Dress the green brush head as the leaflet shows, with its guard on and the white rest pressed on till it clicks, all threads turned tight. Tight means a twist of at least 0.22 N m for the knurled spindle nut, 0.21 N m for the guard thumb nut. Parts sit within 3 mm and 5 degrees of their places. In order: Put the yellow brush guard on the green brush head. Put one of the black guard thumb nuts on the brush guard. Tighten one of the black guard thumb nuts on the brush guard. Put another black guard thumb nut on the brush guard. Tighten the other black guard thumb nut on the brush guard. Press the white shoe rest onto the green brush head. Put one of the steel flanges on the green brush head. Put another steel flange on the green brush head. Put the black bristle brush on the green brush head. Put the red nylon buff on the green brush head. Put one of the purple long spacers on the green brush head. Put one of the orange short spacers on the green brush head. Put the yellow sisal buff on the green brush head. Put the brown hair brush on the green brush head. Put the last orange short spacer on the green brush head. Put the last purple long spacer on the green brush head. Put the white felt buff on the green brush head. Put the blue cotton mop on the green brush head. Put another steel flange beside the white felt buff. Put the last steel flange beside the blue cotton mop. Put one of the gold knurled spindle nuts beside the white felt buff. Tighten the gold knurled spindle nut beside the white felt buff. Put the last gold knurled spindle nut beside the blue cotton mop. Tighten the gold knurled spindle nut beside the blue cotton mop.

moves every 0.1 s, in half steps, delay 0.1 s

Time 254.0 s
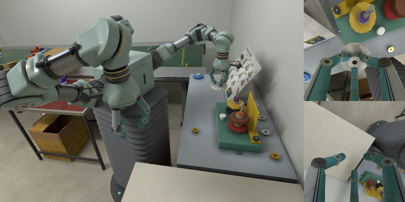C533 R474585348500600500527500596052t500466646i530517646m471517646e408551351 L585630485500600500493500400028t500523646i519489646m481489646e568577555

L563424427
L562456424500498500500
L559484432
L545502449
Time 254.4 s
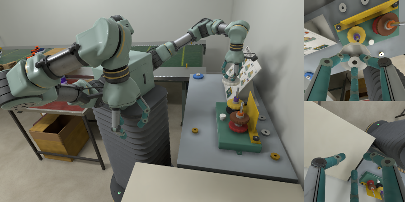C533 R474585348500600500527500596052t500466646i530517646m471517646e408551351 L596619472500600500494500400028t500523646i519489646m481489646e571567540

L530506467498498499500
L515506481
L508502491
hold
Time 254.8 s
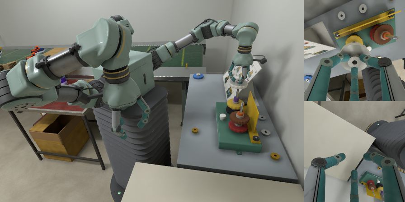C533 R474585348500600500527500596052t500466646i530517646m471517646e408551351 L602620466500600500495500400028t500523646i519489646m481489646e573567531

hold
hold
L499498502
L499498502
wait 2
L499504502
L500508503
